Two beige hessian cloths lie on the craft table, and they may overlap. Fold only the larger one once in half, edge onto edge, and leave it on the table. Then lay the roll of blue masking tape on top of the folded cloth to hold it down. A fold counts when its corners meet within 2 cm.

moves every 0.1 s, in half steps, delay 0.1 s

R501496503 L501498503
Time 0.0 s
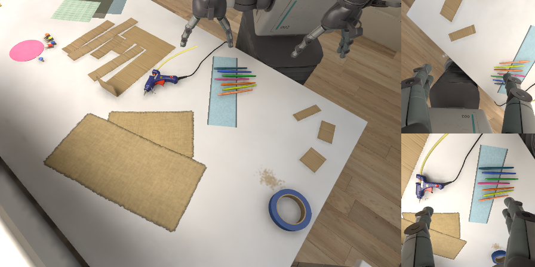C561 R512612394500600500600500509126t500425646i512574647m488574647e461596460 L597611383500600500400500491126t500575645i512426647m488426647e690567381

hold
R502498501
R500498500
R500498500498502499500
R499498497499502497500e499506493
R497500497499502497500e498512490
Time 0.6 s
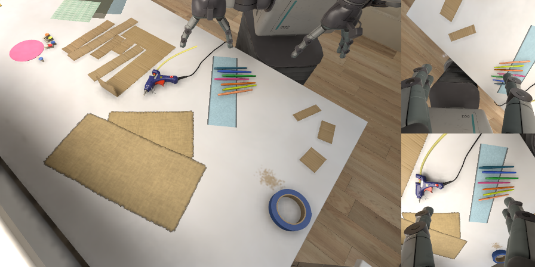C561 R512613393501600500600499508126t500425646i512574647m488574647e461596461 L597611383500600500400500491126t500575645i512426647m488426647e690567381

R496500494499504497500e496516489
R494500493500504496500e497514492
R495502491498504495500e499514493
R493504490498504495500e499516493
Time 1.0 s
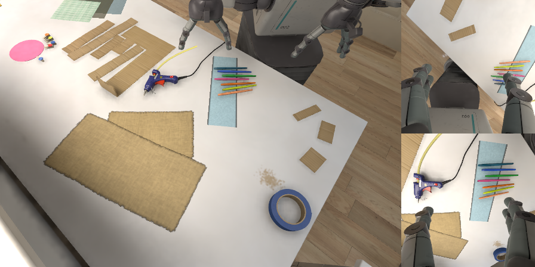C561 R510613391504600499600496506126t500425646i512574647m488574647e461599460 L597611383500600500400500491126t500575645i512426647m488426647e690567381

R493504490498504495500e500516491
R494504489498506495500e500518487
R493504486498506495500e500516487
R492506483499504493500e500516485
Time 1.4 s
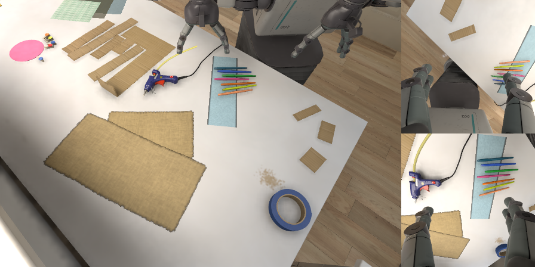C561 R509615388508600498600492502126t500425646i512574647m488574647e461603459 L597611383500600500400500491126t500575645i512426647m488426647e690567381

R492506483499504493500e499520484
R492508483499506493500e500520480
R494508480499506493500e502520481
R497510479499504493500e501522478
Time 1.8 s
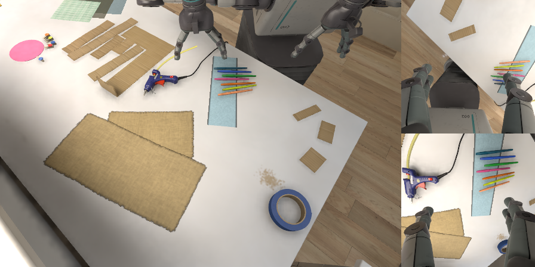C561 R507617384514599497599486498126t500425646i512574647m488574647e461608457 L597611383500600500400500491126t500575645i512426647m488426647e690567381

R496510476499504493500e501522478
R498512477501504494500e501520478
R498510475501504494500e502520472
R498510475498504495500e502520477
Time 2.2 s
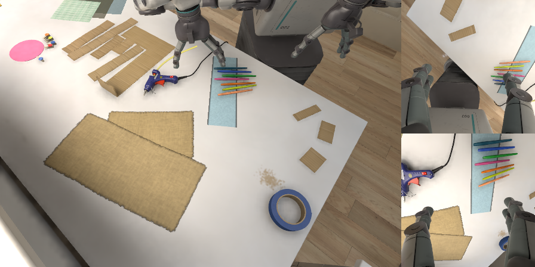C561 R506620378519598497598481495126t500425646i512574647m488574647e461613452 L597610383500600500400500491126t500575645i512426647m488426647e690567381

R500514471500504496500e502520472
R503510470500502496500e503516470
R503512470500502496500e504514469
R503510470500502496500e504512467
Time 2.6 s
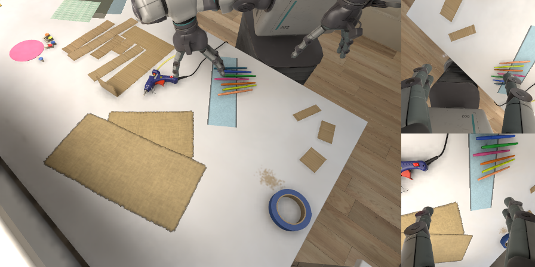C561 R506623371523597496597477493126t500425646i512574647m488574647e462617447 L598611383500600500400500491126t500575645i512426647m488426647e690567381

R505512469501502498500e504510467
R506510468501502498500e504506467
R506508468e504504467
R507510470502502501500e505504465
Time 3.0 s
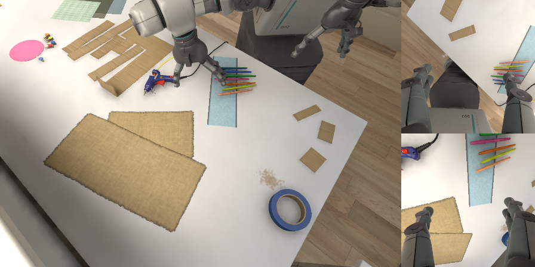C561 R506627364525597497596475491126t500425646i512574647m488574647e463620440 L597610383500600500400500491126t500575645i512426647m488426647e690567381

R508508468e505500465
R507506470501502503500e504496467
R505506469e504494467
R505504469500500504500e504494469
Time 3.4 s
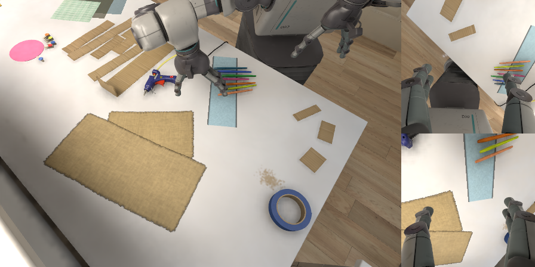C561 R508629357523597499597477490126t500425646i512574647m488574647e464621433 L597611383500600500400500491126t500575645i512426647m488426647e690567381

R504504471500500504500e504490469
R505502474500502504500e504490471
R504502473501502507500e504490471
R503500475501502507500e504486471
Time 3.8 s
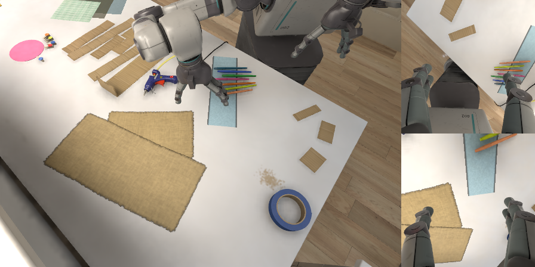C561 R508630350520598499597480489126t500425646i512574647m488574647e465620426 L597611383500600500400500491126t500575645i512426647m488426647e690567381

R499500478499502506500e505490474
R499500478499504506500e506492477
R498498479499504506500e506490477
R498498481498502508500e506488478
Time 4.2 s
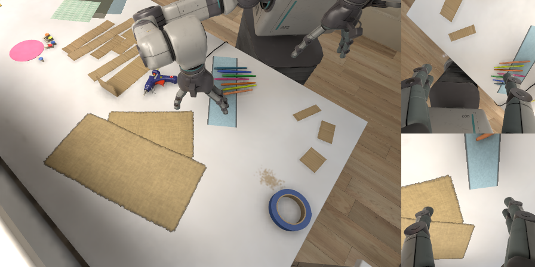C561 R508631344515599500598485487126t500425646i512574647m488574647e465617421 L597610383500600500400500491126t500575645i512426647m488426647e690567381

R497498483500502509500e506490478
R494496484501504507500e506490478
R494496484499504506500e505490480
R495496487499502506500e506494483
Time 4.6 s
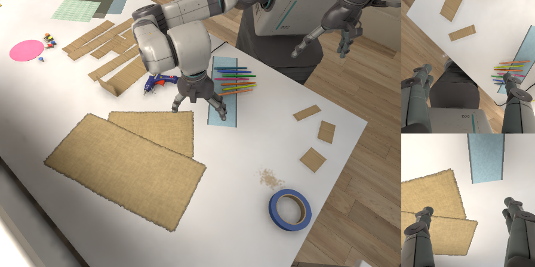C561 R506631340509600501598491484126t500425646i512574647m488574647e466613418 L598611383500600500400500491126t500575645i512426647m488426647e690567381

R494494489499502506500e506494483
R495494491499502506500e505492485 L503496503
R493496492499504506500e504494486
R494494493499504506500e506496487
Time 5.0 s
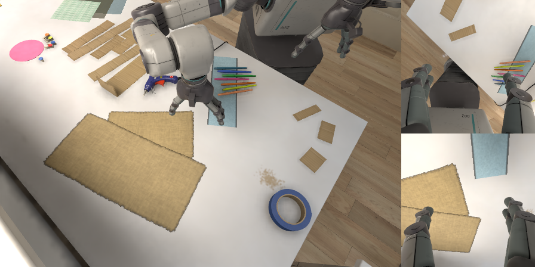C561 R505631337504600500598496483126t500425646i512574647m488574647e466611415 L598611383500600500400500491126t500575645i512426647m488426647e690567381

R496494494e506496487
R495494496498502504500e505496489
R495496497e502496490
R499496497501500503500e502496490
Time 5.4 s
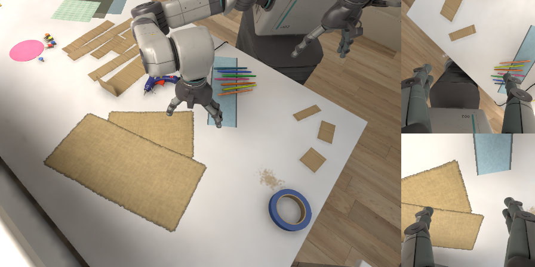C561 R503631335501600500598499481126t500425646i512574647m488574647e467609414 L598610383500600500400500491126t500575645i512426647m488426647e690567381

R499496497501500503500e505502489
hold
hold
hold
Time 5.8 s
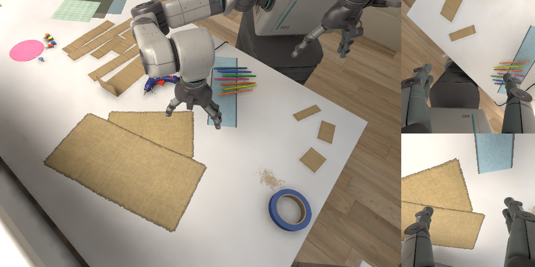C561 R503630334500600500598500481126t500425646i512574647m488574647e467608413 L598610383500600500400500491126t500575645i512426647m488426647e690567381

hold
hold
hold
R502494505
R504492506
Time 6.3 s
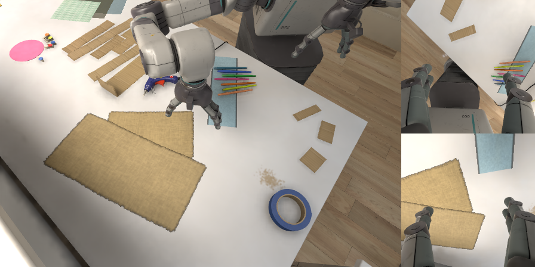C561 R503631334500600500598500481126t500425646i512574647m488574647e467608414 L598611383500600500400500491126t500575645i512426647m488426647e690567381

R503492503
hold
hold
R501498498500502500500
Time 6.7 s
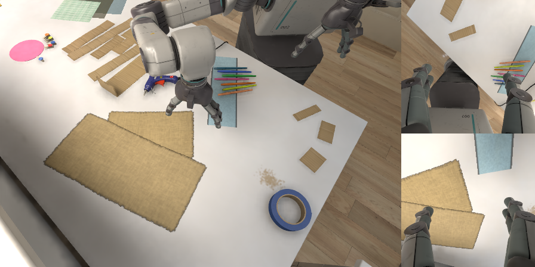C561 R503630335500600500598500481126t500425646i512574647m488574647e467608413 L598610383500600500400500491126t500575645i512426647m488426647e690567381

R498500475500506500500t500506500i500494500m500494500e512502475
R494504451500508500500t500512500i500489500m500489500e519498458
R493504435500510500500t500511500i500489500m500489500e526498448
R492506432499510502500t500509499i500490499m500490499e529496447
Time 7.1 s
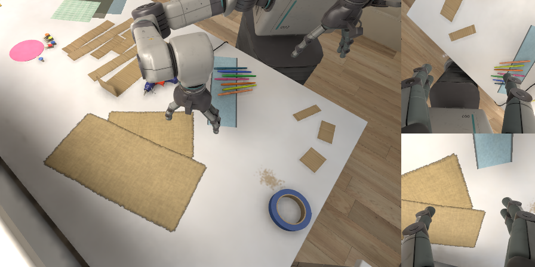C561 R502631329500600501597500477119t500431646i512568647m488568647e469608409 L598610383500600500400500491126t500575645i512426647m488426647e690567381

R491508434497510501500t500507500i500489500m500489500e530496450
R491508439497510501500t500506500i500489500m500489500e532498451
R491514439497512501500t500506500i500488500m500488500e534500450
R492518437499512502500t500506500i500489500m500489500
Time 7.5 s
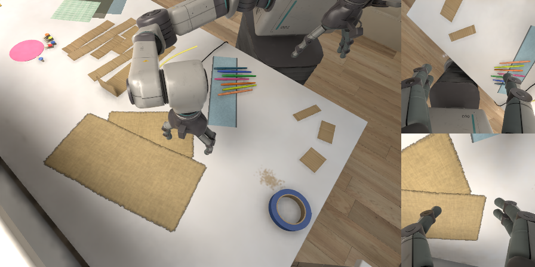C561 R499633314500600501595500470095t500442646i512554647m488554647e474607399 L598610383500600500400500491126t500575645i512426647m488426647e690567381

R492522437500510500500t500507500i500489500m500489500
R495524440498508499500t500508500i500488500m500488500
R493526444497506501500t500509500i500488500m500488500
R492530446499506502500t500509500i500488500m500488500
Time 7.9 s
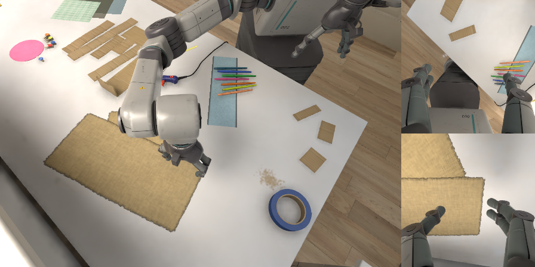C561 R497639300501600501593500462074t500449646i512541647m488541647e482607389 L598611383500600500400500491126t500575645i512426647m488426647e690567381

R494534446499506502500t500509500i500488500m500488500
R496534452497506501500t500509500i500488500m500488500
R497520472t500511500i500494500m500494500
Rt500512500i500495500m500495500
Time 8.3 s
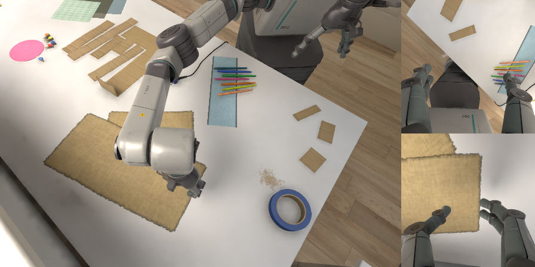C561 R495647288501600501591500458049t500460646i512527647m488527647e491606380 L598611383500600500400500491126t500575645i512426647m488426647e690567381

Rt500512500
R500496504t500503499i500496499m500496499
Rt500512496i500489497m500489497
R501500503t500502500i500499500m500499500
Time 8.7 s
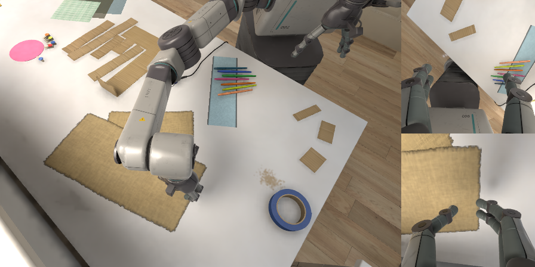C561 R495647287500600500591500458032t500473646i512522647m488522647e492606380 L598610383500600500400500491126t500575645i512426647m488426647e690566381

R500516504t500509498i500495499m500495499
R497530505t500499501i500505501m500505501
R497538505t500499501
R499534506i500505501m500505501
